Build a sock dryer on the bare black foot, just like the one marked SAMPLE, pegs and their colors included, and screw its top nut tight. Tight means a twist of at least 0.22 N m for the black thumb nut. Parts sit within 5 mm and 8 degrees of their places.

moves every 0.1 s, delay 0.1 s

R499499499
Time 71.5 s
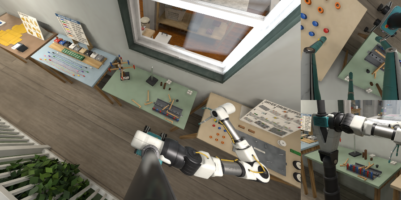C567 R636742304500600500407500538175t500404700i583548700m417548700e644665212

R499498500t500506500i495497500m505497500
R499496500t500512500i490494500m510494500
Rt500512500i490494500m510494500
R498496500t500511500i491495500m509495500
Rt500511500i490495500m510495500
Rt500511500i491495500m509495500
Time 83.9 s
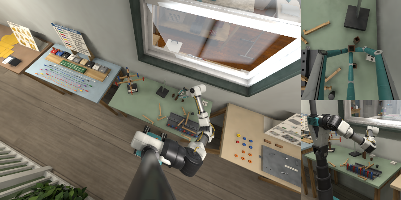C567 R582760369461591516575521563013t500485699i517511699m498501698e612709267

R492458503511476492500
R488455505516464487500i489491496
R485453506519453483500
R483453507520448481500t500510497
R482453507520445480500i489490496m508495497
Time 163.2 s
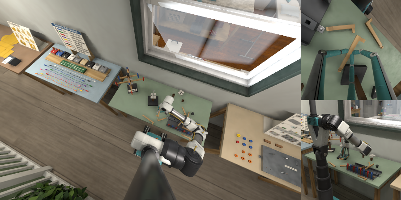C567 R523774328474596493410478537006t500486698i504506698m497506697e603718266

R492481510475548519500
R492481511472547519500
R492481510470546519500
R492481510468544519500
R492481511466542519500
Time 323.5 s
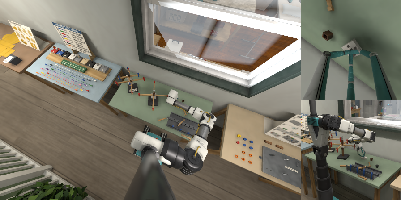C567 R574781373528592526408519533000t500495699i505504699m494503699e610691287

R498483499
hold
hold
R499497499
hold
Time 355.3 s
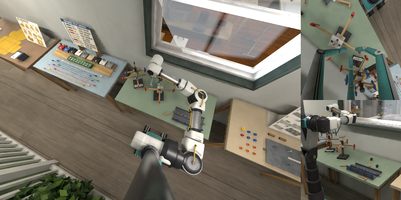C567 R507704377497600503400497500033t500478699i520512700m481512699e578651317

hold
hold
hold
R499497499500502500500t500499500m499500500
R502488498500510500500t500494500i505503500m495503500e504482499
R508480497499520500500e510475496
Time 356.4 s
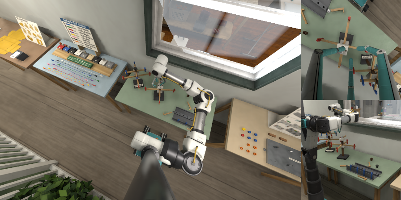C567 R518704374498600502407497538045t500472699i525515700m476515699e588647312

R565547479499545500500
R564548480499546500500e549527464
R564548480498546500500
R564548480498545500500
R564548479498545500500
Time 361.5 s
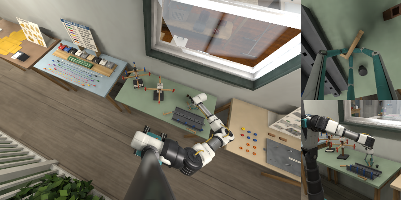C567 R620789347500600500596500529019t500483700i512508700m486509699e630689259

Rm504498500
Rm504498500
Ri501500501m504497500
Rm504497500
Rm504497500
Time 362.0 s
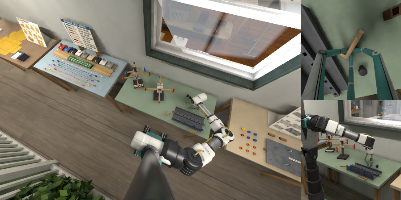C567 R620789347500600500596500529017t500481700i513507700m491507700e630689259

Rt500502499i498499499m501498499
Rt500516494i480489491m517489491
Rt500531488i464479481m534479480
Rt500540481i459475474m541473471
Rt500538482i461476474m540473472
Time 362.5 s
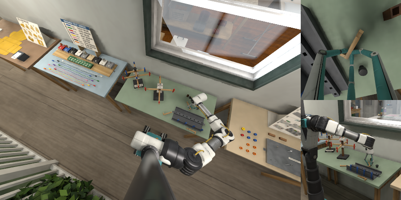C567 R620789346500600500596500529007t500484698i505505697m498505697e630689259

Rt500537483i461475474
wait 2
R498493499
R498486499
R494475500502499499500
R486466501505496499500
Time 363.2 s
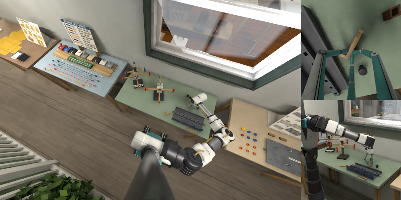C567 R620788346500600500596500529006t500485697i505506697m498506697e631688258

R469461503511491499500
R452458505516486498500
R438458506521483498500
R431458507523481496500e508498477
R428458507524481495500e505501481
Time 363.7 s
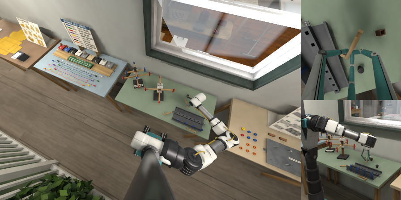C567 R608774349501599515591493540006t500486697i505506697m498506697e634685252

R427459508525481494500e501506486
R426459508525481493500e498511491
R426460508525481492500e494515497
R426459508525482491500e490519503
R427460508525483489500e486523508
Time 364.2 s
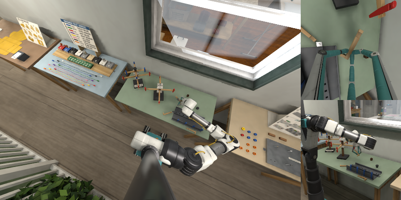C567 R581758354501589546577470556006t500486697i505506697m498506697e635688248

R427460508525483488500e482526514
R427461509525484487500e477529520
R428461509526485486500e473530524
R427461509526487485500e468530530
R428461509526488484500e464528534
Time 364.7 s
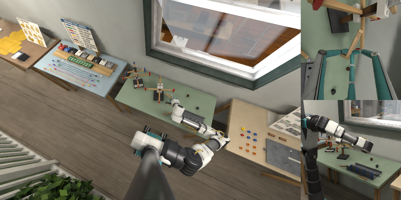C567 R554742359500569573557440556006t500486697i505506697m498506697e627698255

R427461510526489483500e460526538
R428462510525490482500e456523541
R427462510525491482500e452519543
R428463511525492481500e450515545
R431465515526493481500e450508544
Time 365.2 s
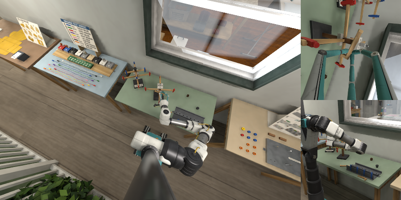C567 R527725364500541591533414538006t500486697i505506697m498506697e610709270

R444472528526495480500e458500541
R461481540525496481500e469491536
R483494544521497483500e486487524
R501503540516498487500e499487513
R512508527e508490503
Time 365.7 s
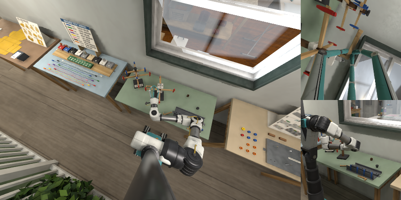C567 R508714375500508600508401508006t500486697i505506697m498506697e595709285

R515509514505499496500
R512507505
R507504501
hold
hold
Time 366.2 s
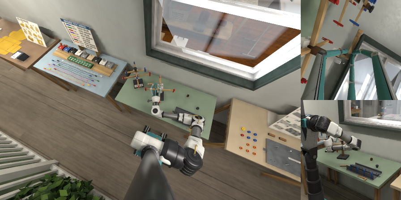C567 R512716382499500600501400500006t500486697i505506697m498506697e598707285

hold
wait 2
R501501501499501502500
R504503502499502505500
R506505502499502507500
R506506502499502507500
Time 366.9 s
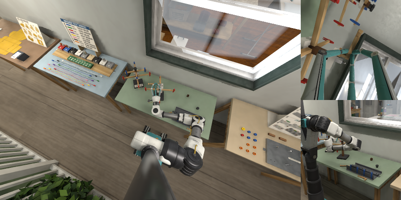C567 R513717383500500600504400500006t500486697i505506697m498506697e598707285

R505504502
hold
R500501500
R499501499500500501500
R498503499
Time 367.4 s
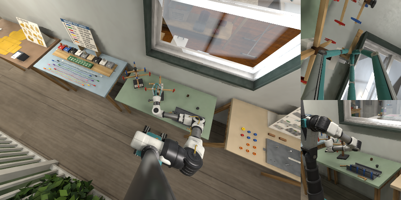C567 R515719384501501600509400501006t500486697i505506697m498506697e598708283

R498505499
R499508499500500499500
R499511499500500498500e500500500
R499511499
R499510500500500498500
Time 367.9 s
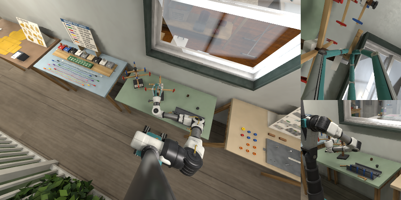C567 R515722384501501600509400501006t500486697i505506697m499506697e598709283

hold
hold
R499501499
hold
hold
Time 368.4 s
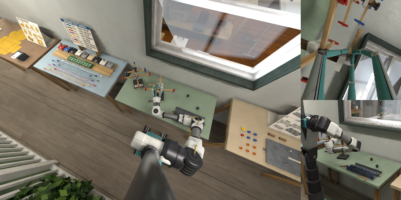C567 R515724384501501600507400501006t500486697i505506697m499506697e597709283

hold
Rt500527489i469480482m530478481
Rt500509497i489493495m511492495
Rt500499500i500500501m499500500
Rt500499500i501500500m499500500
Rt500499500i501500500m498500500
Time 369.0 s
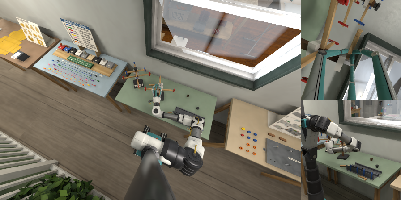C567 R515724384501501600507400501009t500484698i507507697m498507698e598710283

Rt500498500i501500499m499500500
Rt500494500i506503500m493502500
Rt500492501i510504501m485504501
Rt500495501i510503502m482504501
Rt500499501m489502501
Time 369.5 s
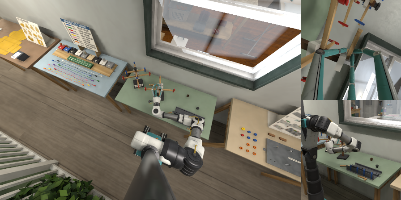C567 R515724384501501600507400501023t500477698i513510698m490510698e598710283

Rt500502501m496500501
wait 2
Rm496499501
hold
Rm496499502
Rm496500502
R499499500m495500501
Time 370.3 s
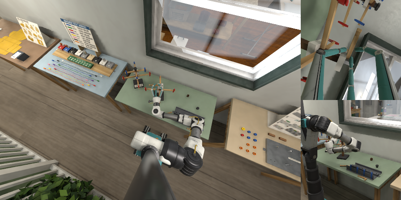C567 R515724383501501600507400501031t500477700i519511699m482511700e598710283

R498499496m495500501
R497499490499500499500
R496499479498500497500m495500501
R497498470497500494500t500498500i503501500m495501500e507501493
R506497467492499484500t500494500i506503500m494503499e517491494
R517495469486498473500i505503500m498503499e527479497
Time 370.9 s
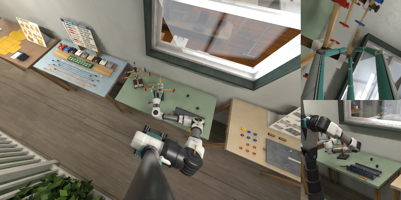C567 R515724379502503600505400503035t500477700i520511699m476511701e598711281

R528494472481496462500m500502499e537466499
R534494474477493456500m502501500e540455502
R537495474476490454500m501500500e542446503
R537497475475487453500e540439504
R535500475474484454500e536435504
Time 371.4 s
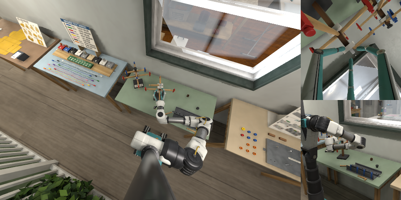C567 R525724368502525597459412523045t500472700i525514699m475514700e611698281

R532503476474482454500e531435504
R528508476473479456500e526435503
R524512477473476457500e520435504
R519517477473473459500e514436506
R515522478473471461500e508440508
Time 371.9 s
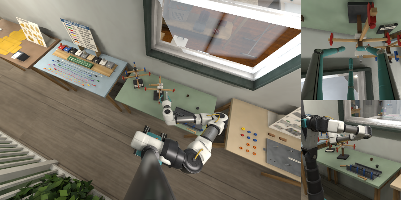C567 R537728358503554584412462528045t500472700i525514699m475514700e622674283

R510527478473468464500e503448508
R507531478473466466500e498462508
R504534478473463468500e497472507
R503536479473462471500e496480507
R502537480473459474500e492479510
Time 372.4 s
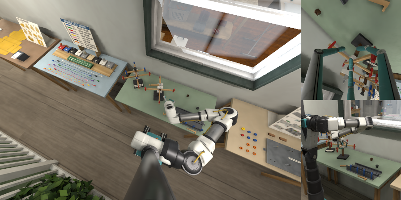C567 R542740348505578563401514490045t500472700i525514699m475514700e623656287

R501538480473458476500e491486511
R501538480473456479500e490485512
R501539479473455482500e490496511
R501539480473454485500e488496513
R501539480473453488500e488506512
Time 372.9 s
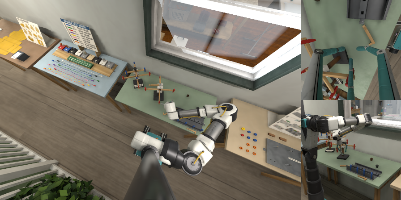C567 R543757339505594535432529433045t500472700i525514699m475514700e619650292

R501539480473452492500e485506514
R501540480473451495500e482508516
R501540481474452498500e486517512
R500538482475454501500e485520512
R500531485480462503500e485518511
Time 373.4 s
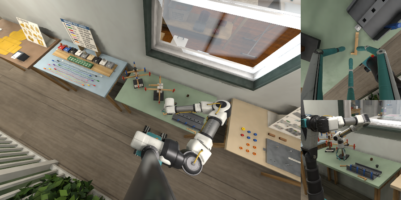C567 R545773329505600503490503401045t500472700i525514699m475514700e613653297

R499522488485472503500e488511509
R500513493491483502500
R499507495495490501500
hold
hold
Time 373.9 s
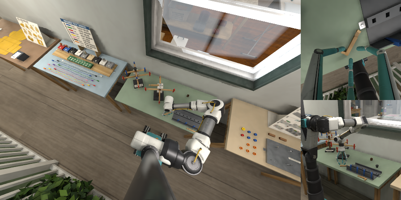C567 R545782323505599484527483405045t500472700i525514699m475514700e608658300

R499499499
hold
hold
Re505508495
Re511520488
Re515535481
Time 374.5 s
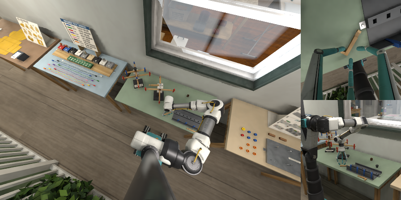C567 R545782323505599484529483406045t500472700i525514699m475514700e608658300

Re516542477
Re514546475
Re511547474
Re508547474
Re505537479
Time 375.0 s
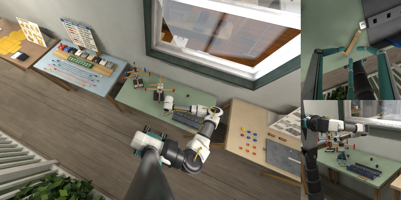C567 R545782323505598483529483406045t500472700i525514699m475514700e613673293

hold
hold
hold
hold
R499502499
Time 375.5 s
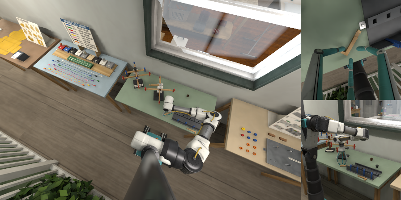C567 R545782323505599484528483406045t500472700i525514699m475514700e614682288

R499505499
R499510499500499500500
R498513499500498500500
R498513499
R499511499500498500500
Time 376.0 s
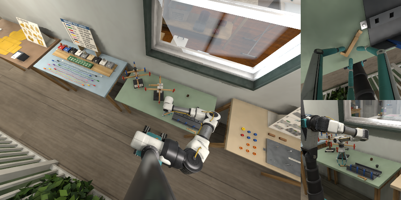C567 R545785323505598484529483406045t500472700i525514699m475514700e614684288

hold
R499503499
hold
Rt500503500i498499500m503499500
Rt500505500i496498500m504498500
Rt500505500m504498500
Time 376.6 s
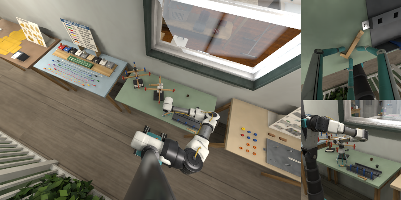C567 R545788323505598484531483406044t500472700i524514699m476514700e613685288

Rt500505500i496498500m504497500
Rt500504500i496498500m504497500
Rt500501500i500499500m501500500
Rt500509497i489493496m511494496
Rt500501500i499499500m501499500
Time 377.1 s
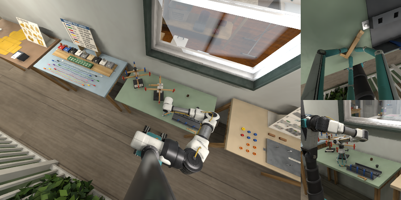C567 R545788323505598484531483406029t500480699i518511699m482510699e613685288

Rt500506498i493496498m507496498
R499501499t500510497i489494496m511493496
R499502499t500516495i482489493m518489493
Rt500526490i472482486m529482485
R499502499t500534484i467478480m534477479
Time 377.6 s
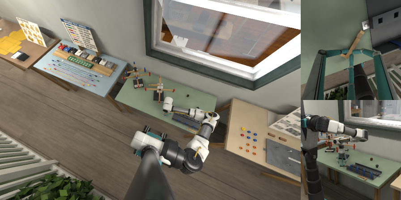C567 R545788323505599484531483406009t500485698i505506695m495507695e613685288

Rt500534484i467477479m533477479
Rt500534485i466475479m534475478
Rt500528489i469476481m531475481
Rt500523492i475479485m525478485
Rt500517495i481482489m519481489
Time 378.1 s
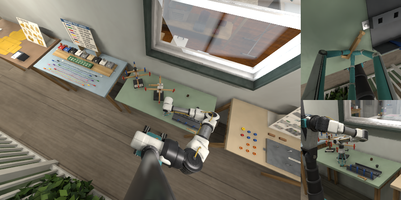C567 R545788323505599484531483406007t500491695i504509696m497509696e613685288

Rt500512497i487485493m513485493
R499502499t500507499i494489496m506489496
R499498499t500502501i500493500m499493500
R499492499t500501501i503495501m497495501
R499481501500503502500
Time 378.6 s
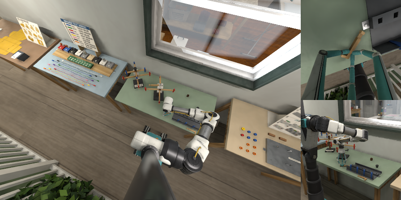C567 R545788323505598484531483406008t500488697i505508696m496508696e613685288

R498469504500506504500
R497460511500515510500
R496456517499525516500t500506499i499496499m501496499
R495455523497532521500
R494454526495536525500
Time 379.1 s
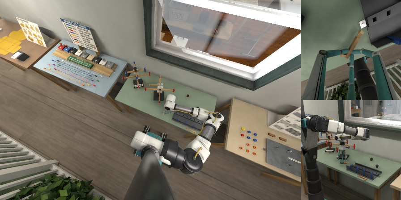C567 R544777325495598483520485403010t500486698i507507697m494507697e618681285

R494454528493538526500
R493454528490538527500
R493455528487537527500
R492455528485535528500
R492456528482534528500
